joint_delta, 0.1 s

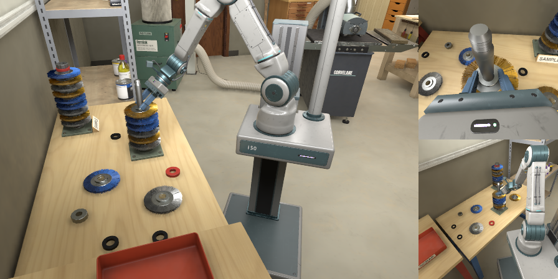R joints 106 30 9 120 94 35 40, 123 -542 225, 56 -53 -64, -69 -72 0, 44. Torso joints 508. Base. Camera 1102 28 730, -82 -23 -52, -28 96 1

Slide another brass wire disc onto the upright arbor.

R499506500499507500492526 B500500500
